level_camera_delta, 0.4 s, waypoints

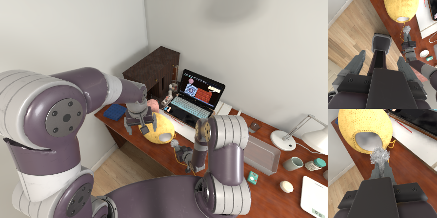R 89 900 392, -36 64 68, 91 10 40, 15. L -93 542 322, 0 100 0, 99 0 17, 94. Camera 1024, 0 78 63, 100 0 0

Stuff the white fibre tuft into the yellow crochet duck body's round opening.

R458489505506512508499 L499500499500500500500
